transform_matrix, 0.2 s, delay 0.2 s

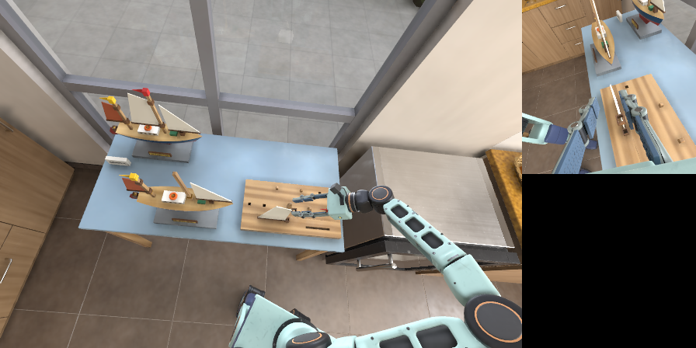R 423 159 249, -26 72 -65, 94 33 0, 40. Base. Camera 102 232 1076, 41 12 -91, 45 -89 8
matrix: -0.214 0.943 -0.255 0.423 0.609 0.333 0.720 0.159 0.763 -0.001 -0.646 0.249; gripper: 0.040
base: 0.000 0.000 0.000

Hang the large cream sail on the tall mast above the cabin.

matrix: -0.247 0.923 -0.296 0.442 0.592 0.386 0.708 0.139 0.767 0.000 -0.641 0.216
